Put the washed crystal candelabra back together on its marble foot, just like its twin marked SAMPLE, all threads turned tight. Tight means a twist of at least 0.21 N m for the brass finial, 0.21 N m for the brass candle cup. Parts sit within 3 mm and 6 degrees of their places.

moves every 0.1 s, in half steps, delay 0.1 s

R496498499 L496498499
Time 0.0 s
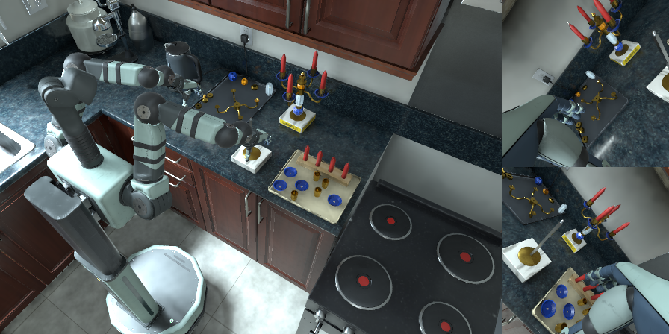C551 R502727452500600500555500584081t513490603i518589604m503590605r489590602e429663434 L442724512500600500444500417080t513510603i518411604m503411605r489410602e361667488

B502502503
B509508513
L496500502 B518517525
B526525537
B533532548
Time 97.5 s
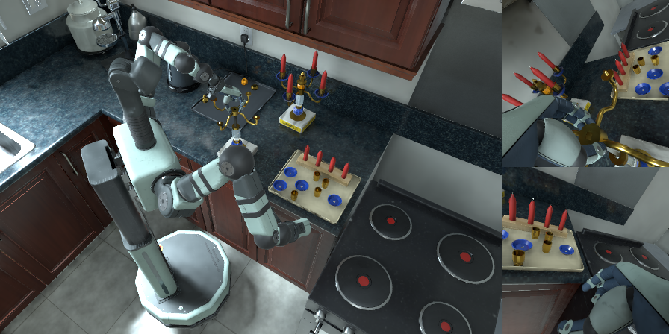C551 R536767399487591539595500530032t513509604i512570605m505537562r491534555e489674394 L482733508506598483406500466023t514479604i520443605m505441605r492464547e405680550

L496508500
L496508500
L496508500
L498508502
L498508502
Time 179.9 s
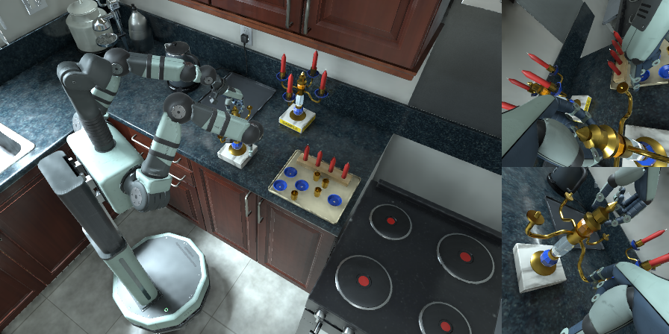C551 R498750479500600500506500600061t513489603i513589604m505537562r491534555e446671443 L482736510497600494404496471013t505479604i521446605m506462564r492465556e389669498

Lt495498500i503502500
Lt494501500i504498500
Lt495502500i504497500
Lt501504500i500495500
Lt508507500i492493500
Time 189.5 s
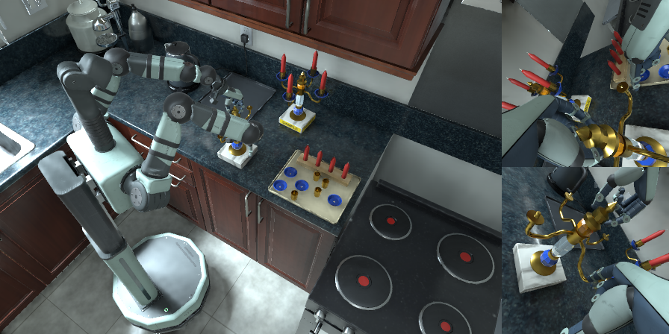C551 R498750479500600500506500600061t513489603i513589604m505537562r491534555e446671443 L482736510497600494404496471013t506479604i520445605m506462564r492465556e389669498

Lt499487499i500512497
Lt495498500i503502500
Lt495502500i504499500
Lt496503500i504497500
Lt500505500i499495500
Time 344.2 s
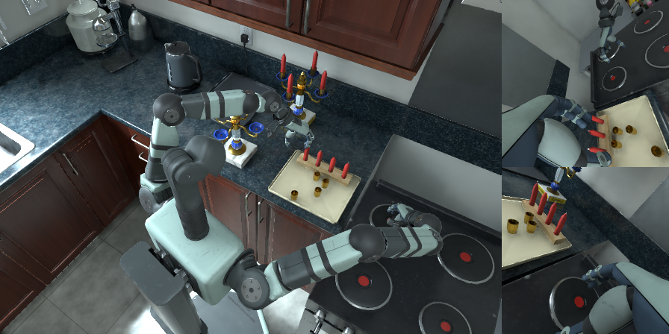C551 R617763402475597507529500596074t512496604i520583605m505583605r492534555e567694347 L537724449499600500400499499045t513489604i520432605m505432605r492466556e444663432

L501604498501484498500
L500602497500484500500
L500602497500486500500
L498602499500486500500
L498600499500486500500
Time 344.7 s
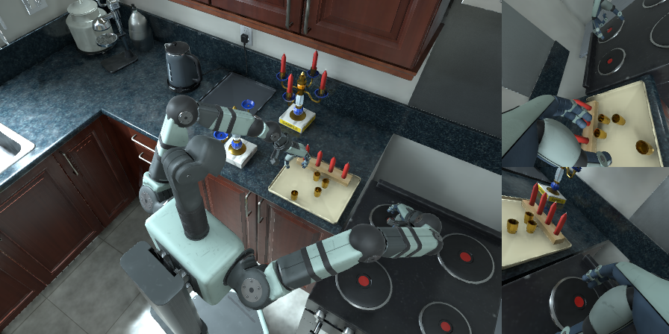C551 R617764402475597507529500596074t512496604i520583605m505583605r492534555e567694347 L538749448499600500401499486045t513489604i520432605m505432605r492466556e452666434

L500600497500486497500
L501594498501486498500
L501580498500488500500
L500556497500492500500
L497534497500494500500
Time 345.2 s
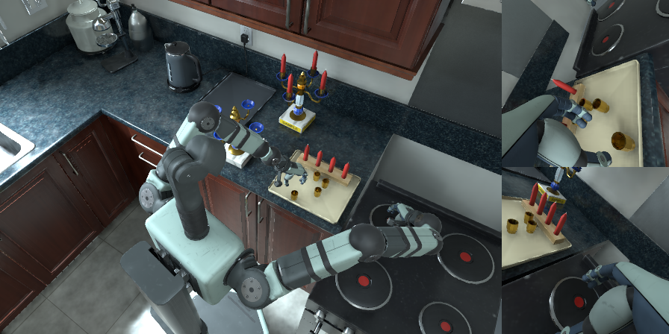C551 R617764402475597507529500596074t512496604i520583605m505583605r492534555e567694347 L539774448499600500403499474045t513489604i520432605m505432605r492466556e465676437

L496516499
hold
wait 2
Lt500501500i500499501m500501500
Lt500505501i499494502m499510496
Lt500513501i496487501m499525482
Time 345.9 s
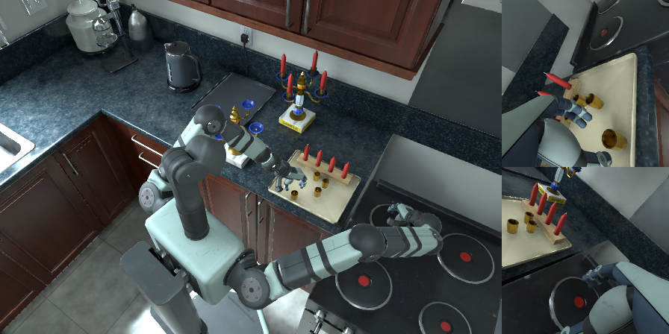C551 R617764402475597507529500596074t512496604i520583605m505583605r492534555e567694347 L539779448499600500404499471045t513489604i520431605m505432605r492466556e468678438

Lt500517499i495483498m500528467
Lt500515498i495486497m500519465
Li496492498m501507479
Lm501502492
Lm500500496
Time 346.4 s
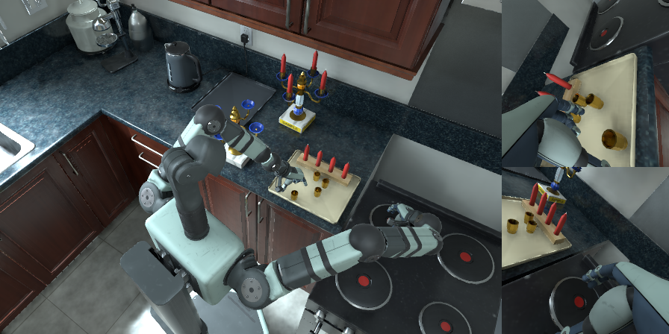C551 R617764402475597507529500596074t512496604i520583605m505583605r492534555e567694347 L539779448499600500404499471059t513509604i514411604m505463567r492466556e468678438

hold
L497500500t500497501i500503501
L497502500t500494501i500507501m500500499
L499506502t500491501i500509501
L500508500t500490500i500510500
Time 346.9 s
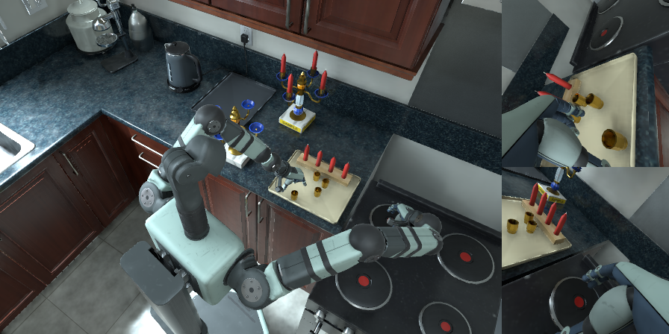C551 R617764402475597507529500596074t512496604i520583605m505583605r492534555e567694347 L539779448499600500404499471055t513507604i513416605m505463563r492466556e468678438

L500510500t500489500
L502510501t500489500i500503498
L502510501t500495500i500504499
L500510500t500496500
L500510500t500497500i500505500
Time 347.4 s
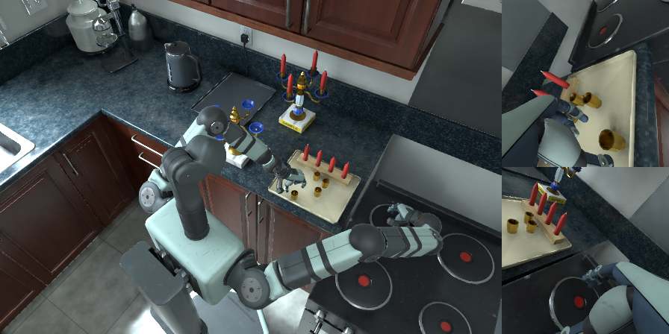C551 R617764402475597507529500596074t512496604i520583605m505583605r492534555e567694347 L540782448499600500404499471034t513492605i513428605m505463563r492466556e470681439

L499510502t500497500i500504500
L499510502t500499500i500502500
L500510500t500494499i500506499m500500499r500500498
L500514500t500499500i500501500m501500500r500500499
L500520500m501500500
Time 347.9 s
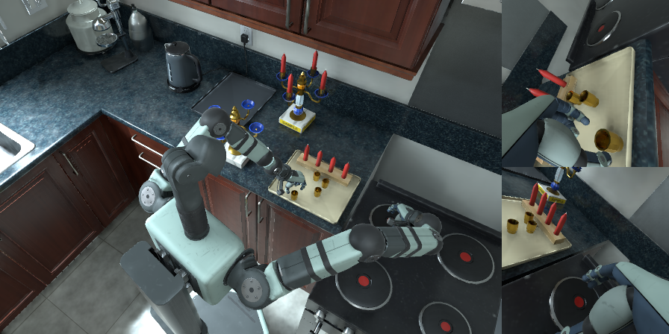C551 R617764402475597507529500596074t512496604i520583605m505583605r492534555e567694347 L541785448499600500404499471027t513488604i513434605m505463562r492466555e471683439

L500526500m500500501r500500501
L497530500i500499500m499500500
L497528500
L497520500
L496510499
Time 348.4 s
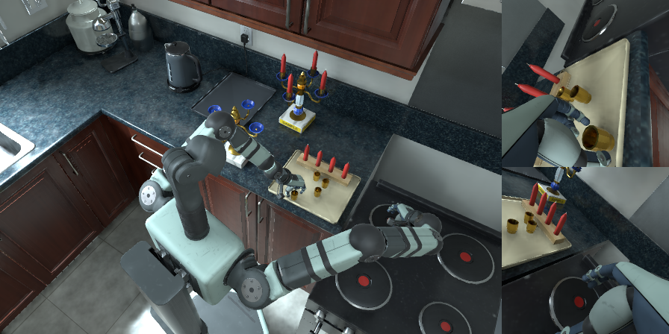C551 R617764402475597507529500596074t512496604i520583605m505583605r492534555e567694347 L542792449499600500404499471027t512488605i513434605m505463562r492466555e475687441

hold
hold
hold
L499496502t500496500i500503500
Lt500495500i500505500
Lt500495500i500505500
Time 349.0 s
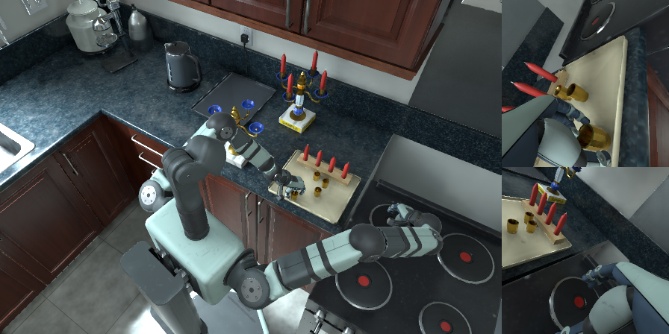C551 R617764402475597507529500596074t512496604i520583605m505583605r492534555e567694347 L541794449499600500404499471026t513488605i513434605m505463562r492466556e475688441

Lt500495500i500505500
Lt500496500i500505500
Lt500501500i500505500
L497498500i500505500
Li500505500
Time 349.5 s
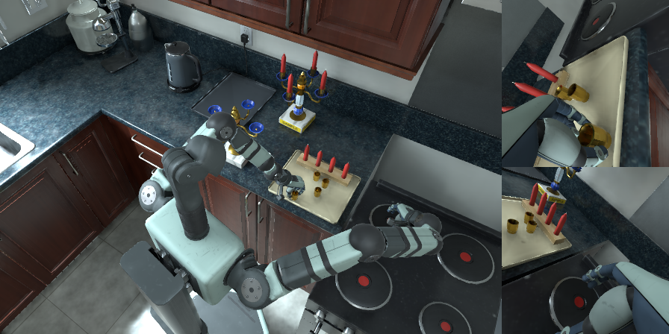C551 R617764402475597507529500596074t512496604i520583605m505583605r492534555e567694347 L542793449499600500404499471017t513483605i513442606m505463562r492466556e475688441

Lt500495499i500503499
Lt501489498i501506498m500500498r500500498
Lt501486498i501510497m500500497
L497496500t501488498r500500497
L497490500i501512497m500500497
L496480502r500500498
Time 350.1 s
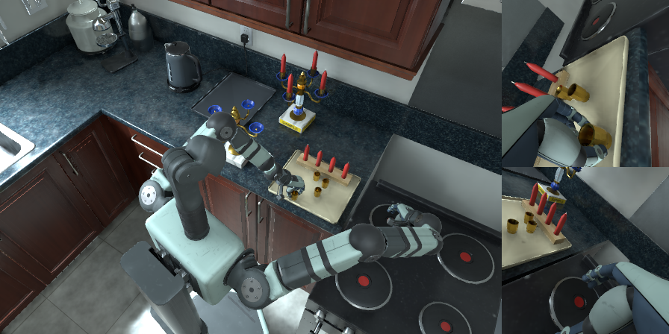C551 R617764402475597507529500596074t512496604i520583605m505583605r492534555e567694347 L541793449499600500404499471014t513480604i513444605m505463560r492466553e475688441

L494466508501498498500m500500497r500500498
L489452520500492500500r500500498
L480442543500482500500
L473440568500474500500t500489498m500500498r500500498
L467440581500470500500
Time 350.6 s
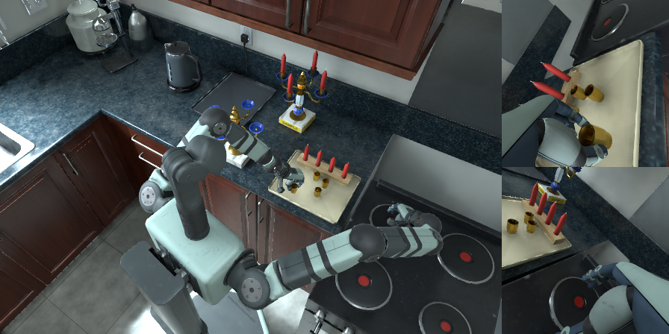C551 R617764402475597507529500596074t512496604i520583605m505583605r492534555e567694347 L540784454500600500406500465014t513481605i512444605m505463556r492466550e470682440

L467438584498468499500i502511497m500500498r500499498
L468438583500468500500
L468438580500468500500
L468438580500468500500m500499499r500499499
L468438580500470500500
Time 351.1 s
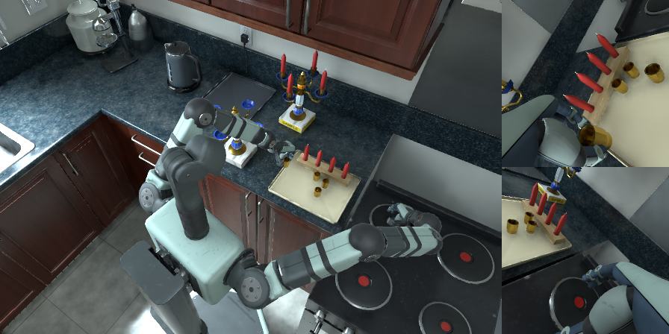C551 R617764402475597507529500596074t512496604i520583605m505583605r492534555e567694347 L532768475500600500420499440014t513481605i513445605m505463554r492465548e460675442

L467440581500470500500
L467438581500468500500
L467440581500468500500
L467438581502468501500
L466438579502468501500
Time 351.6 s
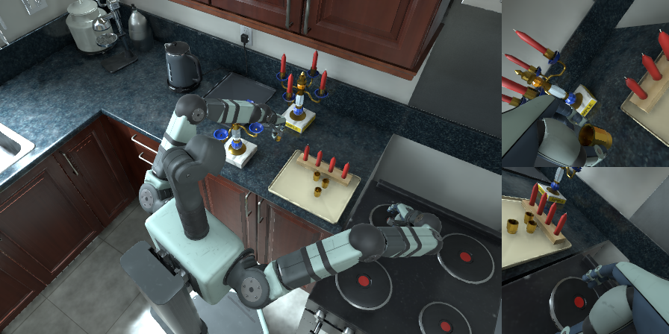C551 R617764402475597507529500596074t512496604i520583605m505583605r492534555e567694347 L524752497500600499440499420015t513481605i513445605m505462553r492464547e454673443

L465440577500470500500
L456446575501470498500
L446452572501468498500
L434458565500468500500
L425464557500468500500
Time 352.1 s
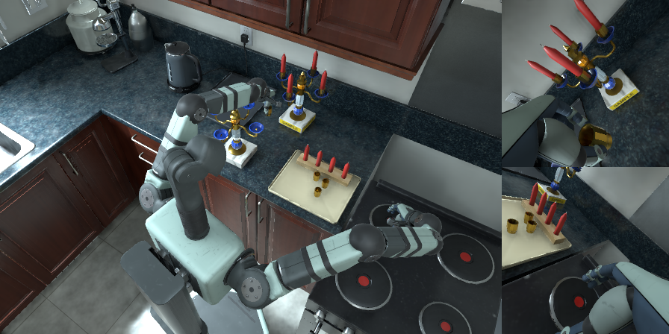C551 R617764402475597507529500596074t512496604i520583605m505583605r492534555e567694347 L515738518500600499465499406015t513481605i513445605m505462553r492464547e454674445

L416468552502470501500
L414476548502470501500
L432500535500478500500
L457522521500486500500
L478522511
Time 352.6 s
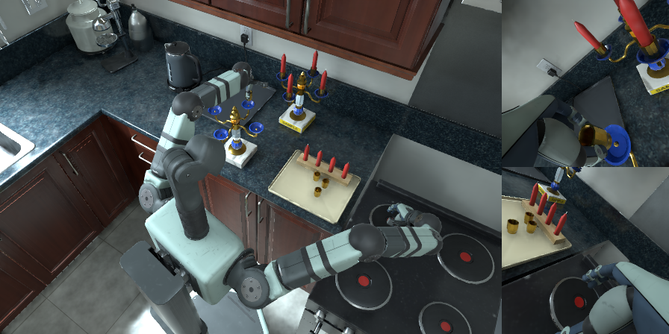C551 R617763402475597507529500596074t512496604i520583605m505583605r492534555e567694346 L495732531500600499491499400015t513481605i513445605m505462553r492464547e451674448

hold
hold
hold
hold
hold
